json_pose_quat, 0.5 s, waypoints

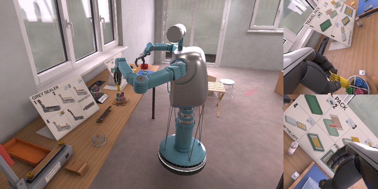R 511 -322 163, 0 0 -100, 100 8 0, 40, tips 15 19 124, 21 74 125, 5 74 125. L 552 192 173, 0 0 -100, -70 71 0, 19, tips 16 -28 124, 21 -62 125, 4 -62 125. Base. Camera 8 1497 741, 23 -87 -43, -97 -26 -1
{"right": {"position": [0.511, -0.322, 0.163], "rotation": [0.000, 0.679, 0.734, 0.001], "gripper": 0.040, "thumb": [0.015, 0.019, 0.124], "index": [0.021, 0.074, 0.125], "middle": [0.005, 0.074, 0.125]}, "left": {"position": [0.552, 0.192, 0.173], "rotation": [0.001, -0.380, 0.925, 0.000], "gripper": 0.019, "thumb": [0.016, -0.028, 0.124], "index": [0.021, -0.062, 0.125], "middle": [0.004, -0.062, 0.125]}, "base": [0.000, 0.000, 0.000]}

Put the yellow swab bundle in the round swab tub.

{"right": {"thumb": [0.015, 0.020, 0.124]}, "left": {"position": [0.554, 0.179, 0.162], "rotation": [0.006, -0.384, 0.923, 0.000], "gripper": 0.003, "thumb": [0.015, -0.035, 0.123], "index": [0.021, -0.059, 0.124], "middle": [0.004, -0.058, 0.124]}}
